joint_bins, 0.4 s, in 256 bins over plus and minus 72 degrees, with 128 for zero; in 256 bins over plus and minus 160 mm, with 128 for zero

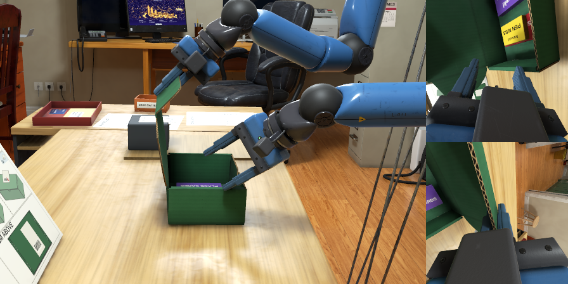R joints -25 6 106 -17 -71 -67, 583 -52 225, 71 1 -71, 71 1 71, 7. L joints -6 -19 107 26 -39 -131, 468 112 114, 72 -36 -60, -48 37 -79, 62. Torso joints 791. Base. Camera 543 1072 421, -6 -96 -26, -100 5 2

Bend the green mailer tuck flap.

122 113 124 96 171 157 11 128 128 128 128 128 128 173 128 128 128 128
